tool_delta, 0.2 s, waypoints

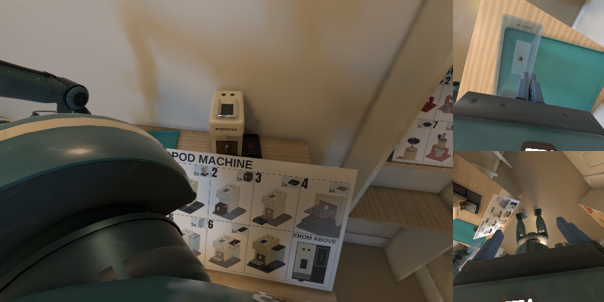R 335 -45 110, 0 100 0, 64 0 -77, 110. L -410 427 453, -22 97 -1, -4 0 100, 3. Base. Head 50 41. Camera 586, 0 66 75, 100 0 0

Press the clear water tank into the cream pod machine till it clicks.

R500500500 L502500480500500500497
